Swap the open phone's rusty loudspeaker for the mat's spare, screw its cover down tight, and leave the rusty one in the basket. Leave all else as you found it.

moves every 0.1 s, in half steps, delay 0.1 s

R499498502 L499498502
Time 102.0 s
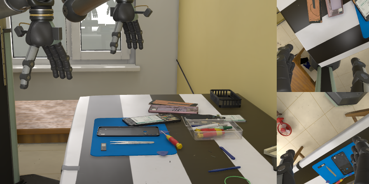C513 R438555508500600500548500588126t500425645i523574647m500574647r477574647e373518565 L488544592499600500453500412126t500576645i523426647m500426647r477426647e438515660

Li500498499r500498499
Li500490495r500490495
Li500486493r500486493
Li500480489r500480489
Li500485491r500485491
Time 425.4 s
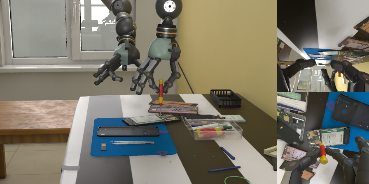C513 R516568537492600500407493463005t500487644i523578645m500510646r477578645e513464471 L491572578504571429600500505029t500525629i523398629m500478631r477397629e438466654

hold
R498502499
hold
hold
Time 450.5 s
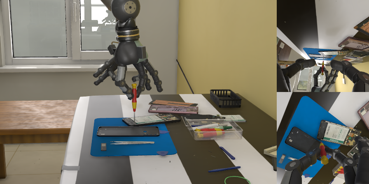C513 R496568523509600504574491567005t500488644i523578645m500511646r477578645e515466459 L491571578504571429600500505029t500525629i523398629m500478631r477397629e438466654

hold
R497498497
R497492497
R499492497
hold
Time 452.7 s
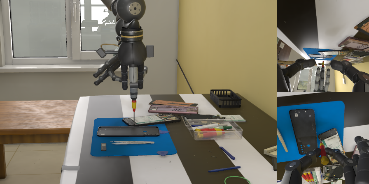C513 R496568522502600509485491598005t500488644i523578645m500511646r477578645e516459455 L491572578503571429600500505029t500525629i523398629m500478631r477397629e438466654

R501504498499384502500
R501504498499384502500e496468529
R501504498500382500500
R501504498500384500500
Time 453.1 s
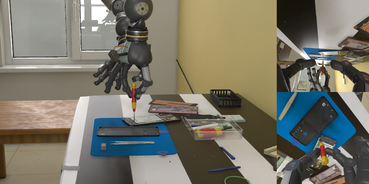C513 R497568522494600507416491553005t500488644i523578645m500511646r477578645e515452459 L491571578504571429600500505029t500525629i523398629m500478631r477397629e438466654

R501504498500384500500e488468547
R500504500500382500500
R498502499498384499500e489486545
R498504499498382499500e495506533
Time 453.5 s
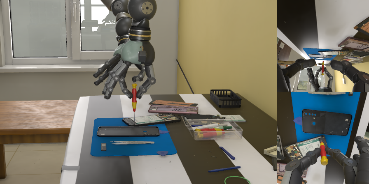C513 R497568523491600501405492470005t500488644i523578645m500511646r477578645e513444468 L491572578504571429600500505029t500525629i523398629m500478631r477397629e438466654

R498504499500384500500e498516521
R498504499500384500500e497518516
R496504500500384500500e497518516
R496502500497384501500e497514516
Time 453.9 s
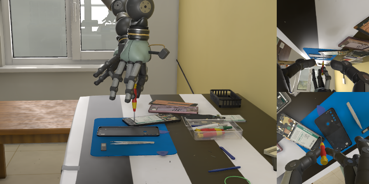C513 R497568523494600494462492408005t500488644i523578645m500511646r477578645e512445473 L491572578503571429600500505029t500525629i523398629m500478631r477397629e438466654

R496504498498382499500e499516513
R496504500500382500500e499512506
R496504498499382502500e504524495
R496502498499384502500e503516493 Le500504500
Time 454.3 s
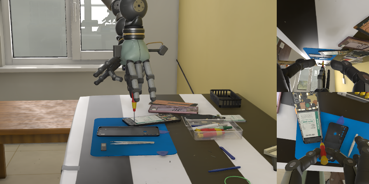C513 R497568523502600491545491411005t500488644i523578645m500511646r477578645e512447475 L491571578504571429600500505029t500525629i523398629m500478631r477397629e438466654

R497504497500384500500e503508493
R495504496500382500500e502500490
R495502496500390500500
R497496497500432500500
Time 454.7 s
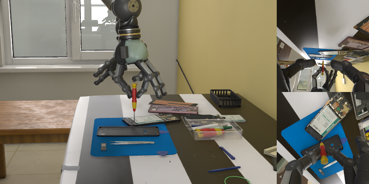C513 R497568523508600495597491477005t500488644i523578645m500511646r477578645e513449473 L491571578504571429600500505029t500525629i523398629m500478631r477397629e438466654

R499494497500484500500
R498492499500542500500
R499490502500590500500
R500494500501610498500
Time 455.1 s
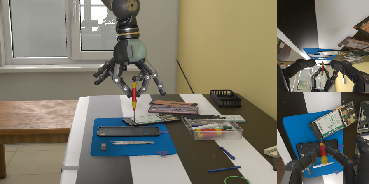C513 R496567523508600497599491492005t500488644i523578645m500511646r477578645e513447473 L491571578504571429600500505029t500525629i523398629m500478631r477397629e438466654

R499498497501616498500
R501498498503614499500
R500498500503616499500e503522488
R498500499500616500500
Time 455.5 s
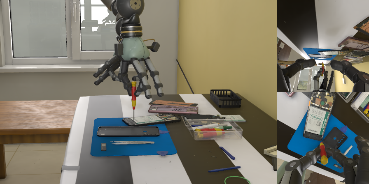C513 R497566523503600492561492421005t500488644i523578645m500511646r477578645e514454470 L491571579504571429600500505029t500525629i523398629m500478631r477397629e438466654

R499500497500612500500
R500500496501614498500
R500498496501616498500
R499498497501614498500e503506477
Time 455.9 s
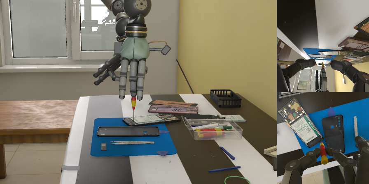C513 R497566523496600492479491403005t500488644i523578645m500511646r477578645e515460465 L491572579503571429600500505029t500525629i523398629m500478631r477397629e438466654

R499498497501612498500
R499498497500614500500e502518464
R497500497502616501500
R497498497503616499500
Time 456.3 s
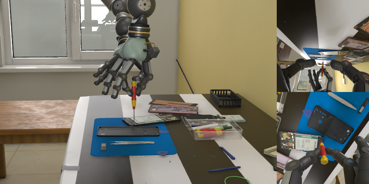C513 R497566523491600498413491452005t500488644i523578645m500511646r477578645e515464458 L491572579504571429600500505029t500525629i523398629m500478631r477397629e438466654

R497498497500614500500e499516471
R497498497500614500500e500504480
R496498498501612498500
R494500498501614498500e497524481
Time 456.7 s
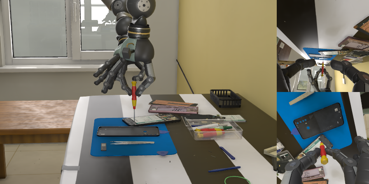C513 R497566522493600506407491536005t500488644i523578645m500511646r477578645e515468451 L491571578504571429600500505029t500525629i523398629m500478631r477397629e438466654

R497500497500614500500
R496498498502612501500
R497498501503610499500e500500504
R496498498501610498500e502486520
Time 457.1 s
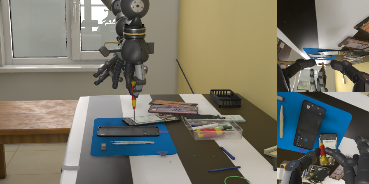C513 R496566522499600510466491593005t500488644i523578645m500511646r477578645e514474448 L491571578504571429600500505029t500525629i523398629m500478631r477397629e438466654

R496498498500610500500e503480529
R496500498500608500500e501492529
R498498499501608498500e502484531
R497498501501578498500e503478529
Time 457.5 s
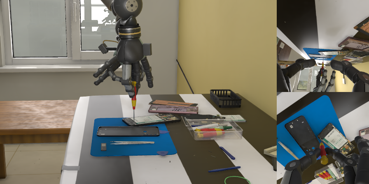C513 R496566522506600506545491589005t500488644i523578645m500511646r477578645e515471453 L491572579503571429600500505029t500525629i523398629m500478631r477397629e438466654

R500498500500534500500
R499498497500508500500
hold
hold
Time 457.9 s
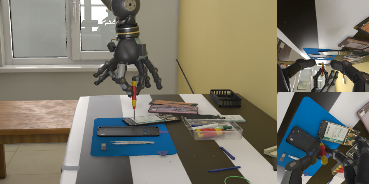C513 R496566523509600504573491568005t500488644i523578645m500511646r477578645e515468457 L491572579504571429600500505029t500525629i523398629m500478631r477397629e438466654

R498504499e501496503
R498510499e501494503
R498510499e501488507
R499508497e501488507
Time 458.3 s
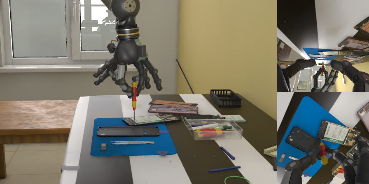C513 R496567523509600504573491568005t500488644i523578645m500511646r477578645e515467457 L491571578504571429600500505029t500525629i523398629m500478631r477397629e438466654

R499504497e500496504
hold
hold
hold
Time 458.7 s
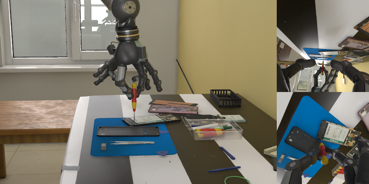C513 R496568523509600504573491568005t500488644i523578645m500511646r477578645e515465458 L491571578504571429600500505029t500525629i523398629m500478631r477397629e438466654

R500504496500452500500
R500504496500404500500e502482486
R501504494499384502500
R500504496499384502500e503472488
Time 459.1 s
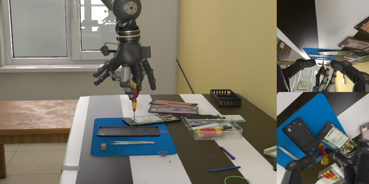C513 R496568522505600508525491596005t500488644i523578645m500511646r477578645e516462456 L491572578504571429600500505029t500525629i523398629m500478631r477397629e438466654

R500504496499384502500
R502504496500384500500e500470504
R502504496500384500500
R502504496500382500500
